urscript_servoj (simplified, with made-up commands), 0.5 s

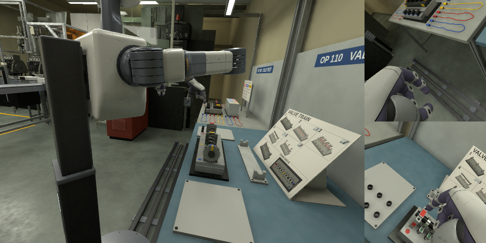R joints 98 13 -94 104 63 -103 129, 530 12 1118, 10 13 -99, 78 -62 0, 57, tips 15 -2 125, 15 96 125, 7 43 74, -10 41 66, -22 39 59. L joints 74 78 -69 110 60 -72 52, 545 420 1103, 0 0 -100, -95 -30 0, 0, tips 16 -48 121, 21 -80 125, 6 -43 74, -10 -40 66, -22 -39 59. Torso joints 781. Base. Camera -187 -659 1270, 65 71 -28, 75 -66 7
right: servoj([1.7098, 0.2198, -1.6369, 1.8117, 1.0939, -1.7972, 2.2587])
right: rq_move(105)
right: set_thumb([0.015, -0.002, 0.125])
right: set_index([0.015, 0.096, 0.125])
right: set_middle([0.007, 0.043, 0.074])
right: set_ring([-0.010, 0.041, 0.066])
right: set_little([-0.022, 0.039, 0.059])
left: servoj([1.2898, 1.3556, -1.2008, 1.9187, 1.0529, -1.2591, 0.9048])
left: rq_move(255)
left: set_thumb([0.016, -0.048, 0.121])
left: set_index([0.021, -0.080, 0.125])
left: set_middle([0.006, -0.043, 0.074])
left: set_ring([-0.010, -0.040, 0.066])
left: set_little([-0.022, -0.039, 0.059])
set_torso([0.781])
set_base([0.000, 0.000, 0.0000])

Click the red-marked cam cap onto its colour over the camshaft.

right: servoj([1.7749, 0.0327, -1.6746, 1.7873, 1.2017, -1.7971, 2.3103])
right: set_thumb([0.015, -0.003, 0.125])
right: set_middle([0.007, 0.043, 0.075])
right: set_little([-0.021, 0.039, 0.059])
left: servoj([1.2885, 1.3545, -1.2017, 1.9182, 1.0512, -1.2576, 0.9061])
left: set_index([0.021, -0.081, 0.125])
left: set_middle([0.006, -0.043, 0.075])
left: set_little([-0.021, -0.039, 0.059])
set_base([0.000, 0.000, 0.0001])
